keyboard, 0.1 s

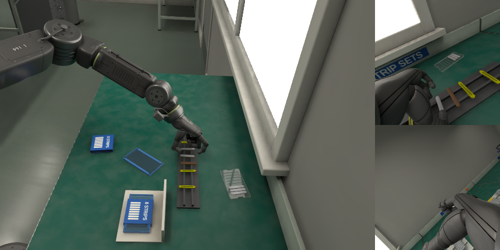R -420 308 12, 71 10 70, 71 -8 -70, 81, tips 13 -10 103, 18 89 104, 3 90 105, -11 90 102, -24 88 86. L 37 602 646, 0 94 -35, -100 1 3, 30, tips 13 -10 91, 13 -69 92, 5 -36 62, -8 -34 55, -18 -33 50. Base. Camera 630, 3 61 79, 100 -5 0

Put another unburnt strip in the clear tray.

L> f1
